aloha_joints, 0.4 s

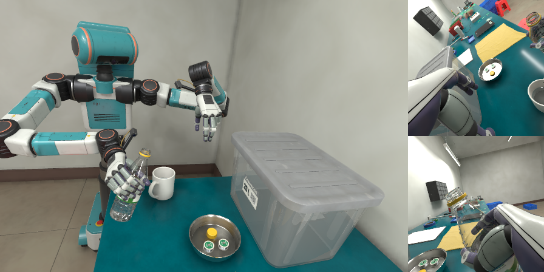R joints 83 15 -85 102 -3 -65 134, 638 164 149, 50 71 -50, 86 -35 37, 28, tips 22 24 120, 20 70 122, 4 64 123, -12 70 119, -29 76 107. L joints 63 77 -19 123 74 -99 44, 469 370 241, -1 0 -100, -98 -18 1, 75, tips 15 -2 122, 24 -94 122, 6 -90 123, -9 -31 78, -18 -32 71. Torso joints 247. Camera 1163 166 541, -88 27 -40, 24 96 11
[1.100, 1.345, -0.324, 2.143, 1.290, -1.734, 0.771, 0.81, 0.015, -0.002, 0.122, 0.024, -0.094, 0.122, 0.006, -0.090, 0.123, -0.009, -0.031, 0.078, -0.018, -0.032, 0.071, 1.444, 0.269, -1.484, 1.777, -0.052, -1.137, 2.335, 0.30, 0.022, 0.024, 0.120, 0.020, 0.070, 0.122, 0.004, 0.064, 0.123, -0.012, 0.070, 0.119, -0.029, 0.076, 0.107, 0.247]

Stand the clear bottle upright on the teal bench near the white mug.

[1.226, 1.157, -0.553, 2.068, 0.997, -1.870, 1.012, 0.69, 0.015, -0.008, 0.122, 0.023, -0.085, 0.123, 0.007, -0.086, 0.123, -0.009, -0.031, 0.076, -0.017, -0.032, 0.071, 1.353, 0.256, -1.394, 1.642, -0.070, -0.926, 2.501, 0.14, 0.020, 0.061, 0.105, 0.021, 0.056, 0.120, 0.005, 0.051, 0.118, -0.012, 0.067, 0.118, -0.028, 0.074, 0.107, 0.249]
